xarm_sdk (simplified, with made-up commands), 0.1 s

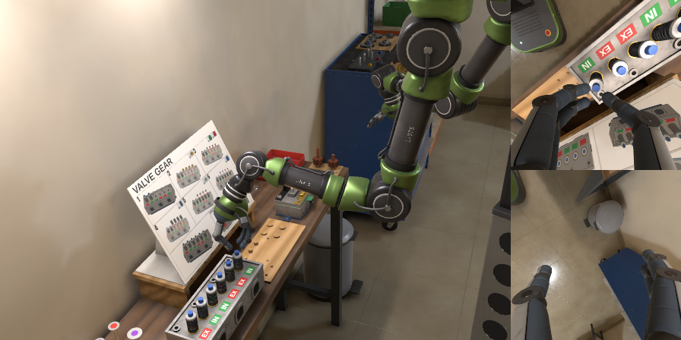R 559 -414 960, 27 -10 -96, 96 -1 27, 126, tips 0 -75 146, 12 74 147, -12 74 147. L 462 469 1007, 0 0 -100, 38 93 0, 16, tips 0 17 145, 12 -16 146, -12 -16 147. Base. Camera -413 1164 1867, 64 -58 -50, -70 -71 -8
right.set_servo_cartesian([559.3, -413.7, 959.6, 164.3, 5.2, 88.1])
right.set_gripper_position(850)
right.move_thumb(0.0, -74.8, 145.6)
right.move_index(11.5, 73.6, 146.7)
right.move_middle(-11.5, 73.6, 146.7)
left.set_servo_cartesian([462.5, 468.6, 1007.3, 179.9, -0.3, 157.8])
left.set_gripper_position(110)
left.move_thumb(0.0, 17.3, 145.3)
left.move_index(11.5, -16.5, 146.3)
left.move_middle(-11.5, -15.5, 146.6)
base.move(0.0, 0.0, 0.0)

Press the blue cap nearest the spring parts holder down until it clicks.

right.set_servo_cartesian([559.4, -413.8, 959.3, 164.3, 5.2, 88.1])
left.set_servo_cartesian([459.0, 466.7, 1024.5, 179.9, -0.3, 157.8])
left.set_gripper_position(346)
left.move_thumb(0.0, 38.4, 145.3)
left.move_index(11.5, -37.4, 146.3)
left.move_middle(-11.5, -37.5, 146.7)
